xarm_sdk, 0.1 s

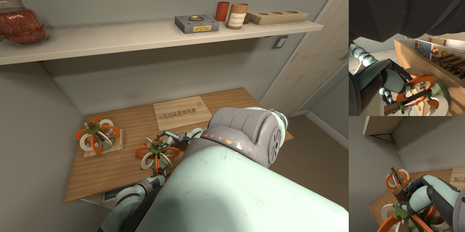R 272 -283 172, 38 86 -34, 92 -40 1, 19, tips 13 23 104, 16 54 105, 4 55 105. L 205 -192 116, 52 -52 -68, 72 69 2, 1, tips 11 -29 105, 17 -43 104, 1 -43 105. Base. Head -57 49. Camera 33 -68 746, 36 -55 -76, -84 -55 0
right.set_servo_cartesian([271.7, -282.8, 171.6, 178.8, -70.3, 67.7])
right.set_gripper_position(201)
right.move_thumb(12.7, 23.1, 103.6)
right.move_index(16.0, 54.4, 105.3)
right.move_middle(3.9, 55.1, 104.9)
left.set_servo_cartesian([204.9, -192.3, 115.8, 178.2, 47.4, 132.2])
left.set_gripper_position(13)
left.move_thumb(10.9, -29.5, 104.7)
left.move_index(17.3, -43.3, 104.2)
left.move_middle(1.1, -43.3, 105.4)
base.move(0.0, 0.0, 0.0)
head.move(-57.0, 49.0)

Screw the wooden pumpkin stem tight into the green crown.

right.set_servo_cartesian([272.6, -282.0, 171.3, 178.8, -70.3, 67.4])
right.set_gripper_position(43)
right.move_thumb(13.7, 31.1, 101.6)
right.move_index(17.0, 48.5, 103.3)
right.move_middle(3.9, 52.1, 103.9)
left.set_servo_cartesian([205.3, -192.3, 115.7, 178.3, 47.4, 132.4])
left.set_gripper_position(0)
left.move_thumb(12.4, -46.5, 98.7)
left.move_index(17.3, -39.3, 102.8)
left.move_middle(3.8, -33.5, 100.1)
